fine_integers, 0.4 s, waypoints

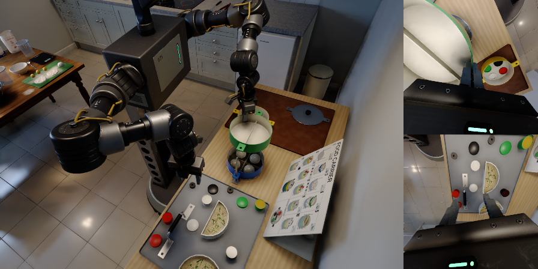R 403 -395 292, 0 0 -100, 99 15 0, 56. L 482 4 258, 0 0 -100, -56 83 0, 3. Base. Camera 669 -748 1013, -33 58 -75, 91 42 -7
40335,-39543,29152,-20456,-23815,-46,5639,48190,448,25769,-9161,30048,70,268,0,0,0

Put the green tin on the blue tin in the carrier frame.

40341,-39507,29160,-20457,-23816,-44,5639,47756,67,16986,-8639,30147,-62,0,-1,-1,-5
